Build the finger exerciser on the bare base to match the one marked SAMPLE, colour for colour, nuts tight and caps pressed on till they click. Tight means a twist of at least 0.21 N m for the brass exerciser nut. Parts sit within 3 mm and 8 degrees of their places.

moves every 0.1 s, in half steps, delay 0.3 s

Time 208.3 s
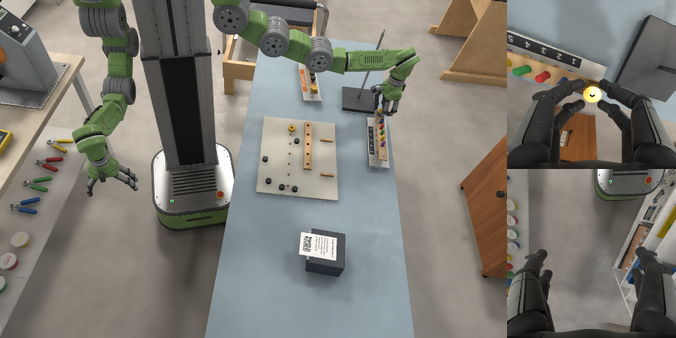C555 R395773420500600500598500518126t518426647i518574647m482574647r482426647e396732494 L647767515500600500464500593020t518518647i518482647m482482647r482518646e570706520

L499496502501390498500
L498496503501390498500t500497500i500503500m500503500r500498500
L496500502498390499500t500495500i500505500m500505500r500495500
L496504502498396499500t500495500i500505500
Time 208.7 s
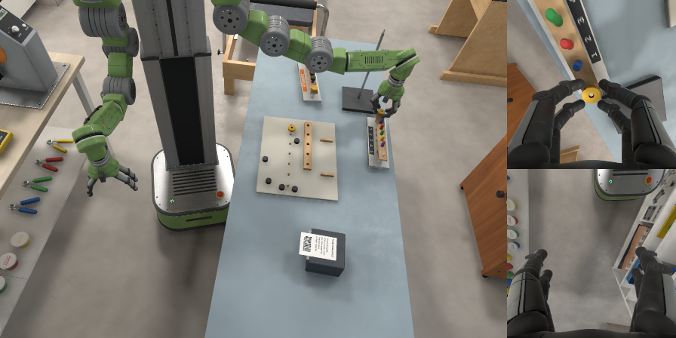C555 R395773420500600500598500518126t518426647i518574647m482574647r482426647e396732494 L647767515500600500411500546020t518518647i518482647m482482647r482518646e570706520

L497504501500434500500t500495500i500505500m500505500r500495500
L497502501500484500500t500495500i500505500m500505500r500495500
L497500501500542500500t500495500i500505500m500505500r500495500
L497500501500588500500t500495500i500505500m500500499r500501500
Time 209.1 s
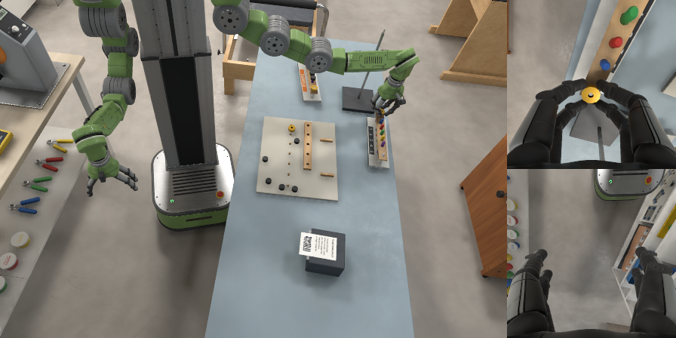C555 R395772420500600500598500518126t518426647i518574647m482574647r482426647e396732494 L647768515500600500405500469009t518512647i518487647m482487647r482513647e570706520

L496498500500608500500t500495500i500506500m500499500r500501500
L496498500498612499500t500499500i500502499m500502500r500497499
L497498501500612500500t500494497i500510495m500510497r500488496
L497498501500612500500t500489494i500517491m500518493r500481492
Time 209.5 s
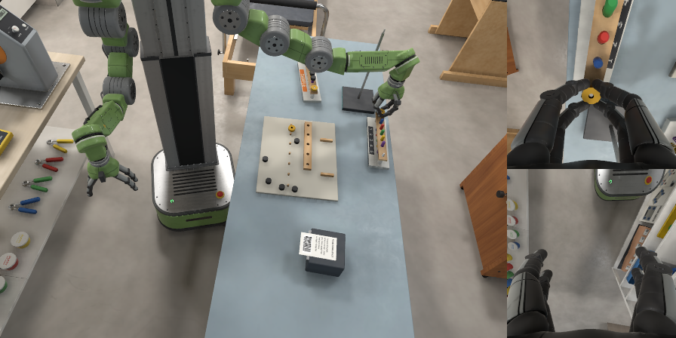C555 R395772420500600500598500518126t518426647i518574647m482574647r482426647e396732494 L647768515500600500402500520000t519507647i518491647m482490646r482512647e570706520

L496498500500612500500t500486493i500521489m500521490r500479490
L496496500500612500500
L496496500500612500500m500518491
L495496502500610500500
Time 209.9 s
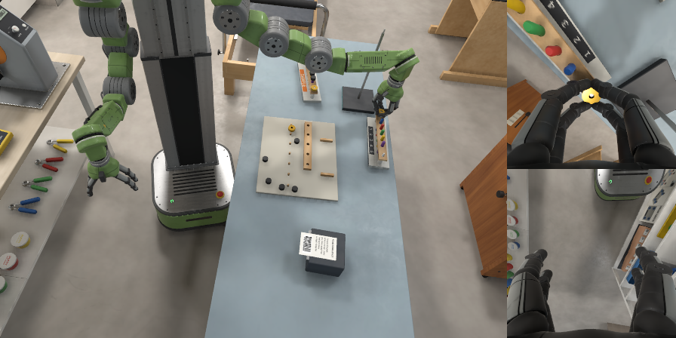C555 R396772420500600500598500518126t518426647i518574647m482574647r482426647e396732494 L647768515500600500440500580000t519504645i518494646m482494646r482507646e570706520

L496496502500610500500
L496496502500612500500
L497496501500610500500e501496498
L497496501500610500500
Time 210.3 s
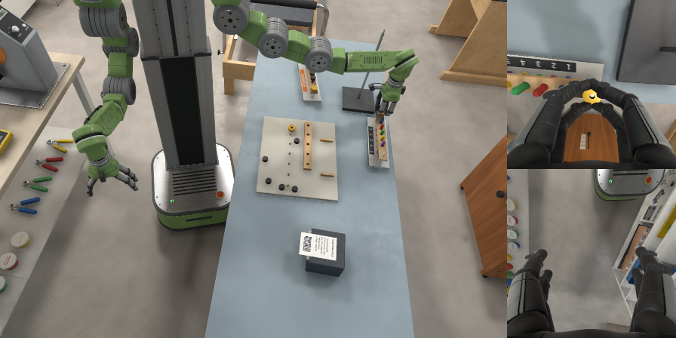C555 R395772420500600500598500518126t518426647i518574647m482574647r482426647e396732494 L647769515500600500529500596000t520501645i518495645m482495645r482508646e570705520

L497494501500612500500
L497496501500612500500
L497496501500610500500
L497494501501610498500
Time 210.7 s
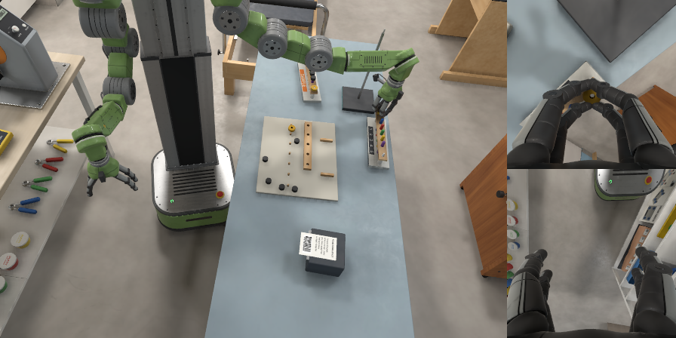C555 R395772420500600500598500518126t518426647i518574647m482574647r482426647e396732494 L647769515500600500590500543000t520501645i518495645m482495645r482508646e570704520

L498494499501612498500e499496497
L498496499500612500500
L497494498500612500500
L497494498500612500500
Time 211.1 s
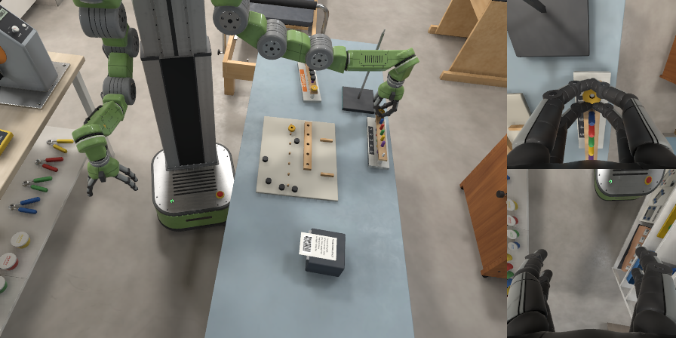C555 R396772420500600500598500518126t518426647i518574647m482574647r482426647e396732494 L647769515500600500596500473000t520501645i518495645m482495645r482508646e570703520

L497494498500610500500
L497494498500610500500e498494499
L497494498498612499500
L496494500498612499500
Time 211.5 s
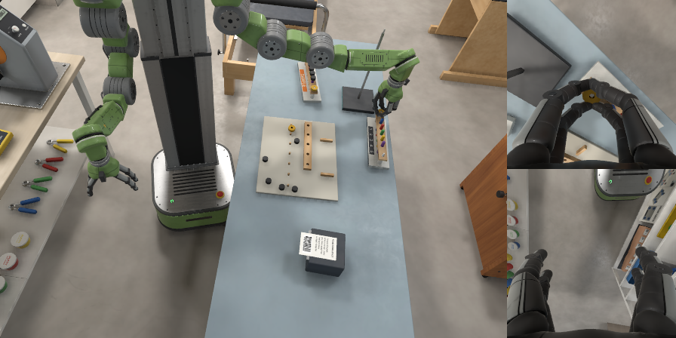C555 R396772420500600500598500518126t518426647i518574647m482574647r482426647e396732494 L647769515499600500545501411000t520501645i518495646m482496645r482507646e570701520

L496494500500612500500
L497494498500604500500
L495494497498566499500
hold
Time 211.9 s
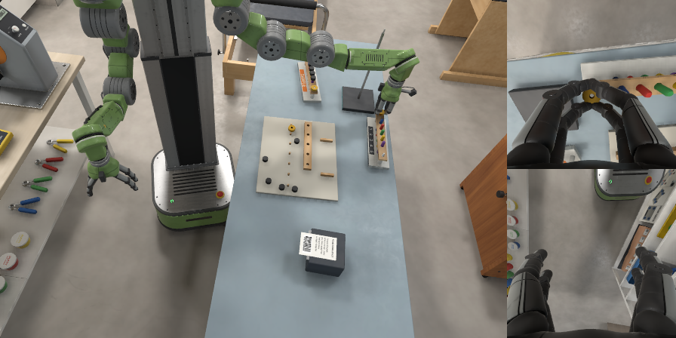C555 R396772420500600500598500518126t518426647i518574647m482574647r482426647e396732494 L647769515500600501455500411000t520501644i518495646m482496645r482506646e570699520

hold
hold
Lt499494496i500516492m500514492r500484492
L496492500t499503500i500505497m500504497r500495497
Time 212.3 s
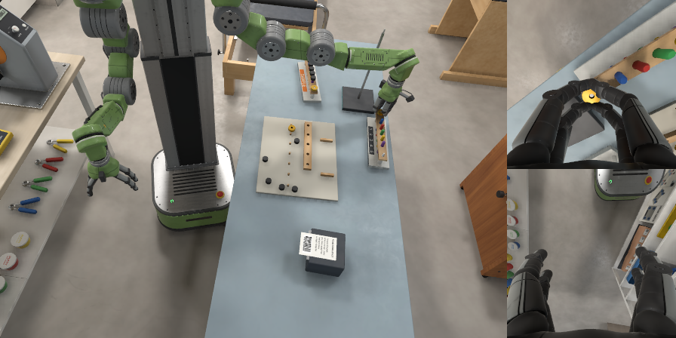C555 R396772420500600500598500518126t518426647i518574647m482574647r482426647e396732494 L647769515500600500431500428000t520501644i518495646m482496645r482506645e570698520

L496490500t499513501i500493500m500491500r500507500
L496490500500492500500t499516502i500488501m500488501r500511501
L496488500500454500500t498516502i500488501m500487501r500512501
L497488501500412500500t499508501i500489500m500489501
L496496502500392500500t499502500i500496500m500494500r500503500
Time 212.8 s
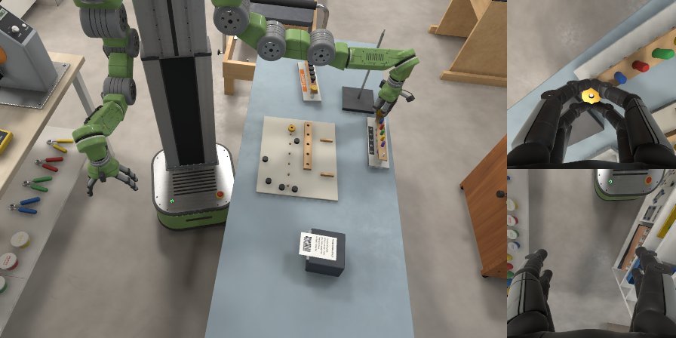C555 R396772420500600500598500518126t518426647i518574647m482574647r482426647e396732494 L647768515500600500431500427000t520508645i518491646m482491645r482509645e570698520

L498498503500390500500t500499500i500499500m500500501
L496500502500390500500i500502500m500502500r500499500
L497498501500390500500t500499500m500503500
L497498501500388500500
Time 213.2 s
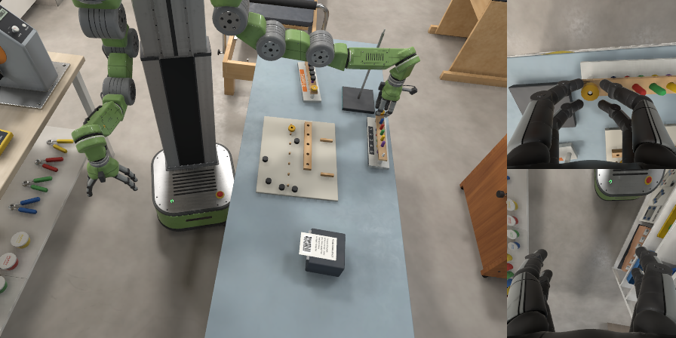C555 R395773420500600500598500518126t518426647i518574647m482574647r482426647e396732494 L647767515500600500499500400022t518519646i518481646m482480646r482519646e570700520

L497496501500388500500
L496498502500388500500
L496498502500390500500
L497498501500390500500
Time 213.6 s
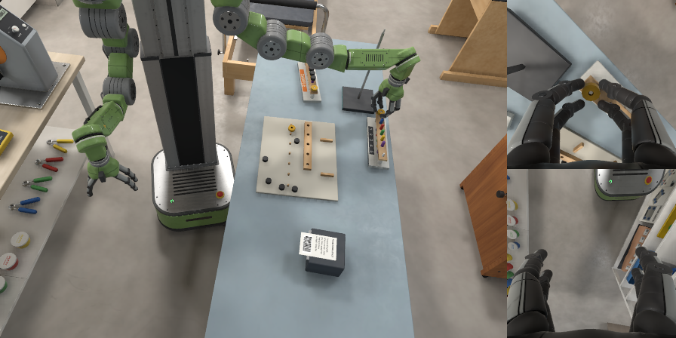C555 R395773420500600500598500518126t518426647i518574647m482574647r482426647e396732494 L647767515500600500573500432020t518518646i518482646m482482647r482518646e570703520

L497498501500390500500
L497496501500390500500
L496498502500390500500
L496498502500388500500
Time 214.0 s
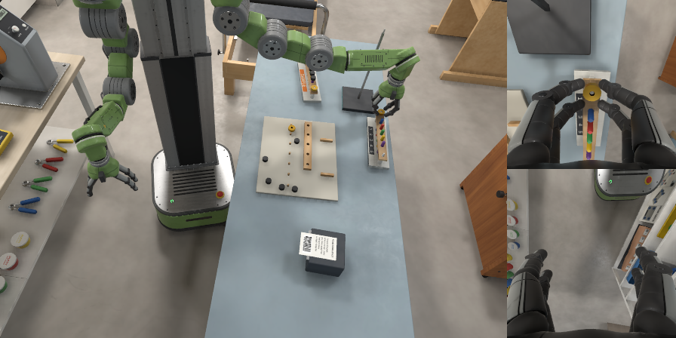C555 R395772420500600500598500518126t518426647i518574647m482574647r482426647e396732494 L647767515500600500600500507020t518518646i518482646m482482647r482518646e570704520

L497498501500388500500
L497498501500388500500
L497498501500390500500
L497496501500390500500
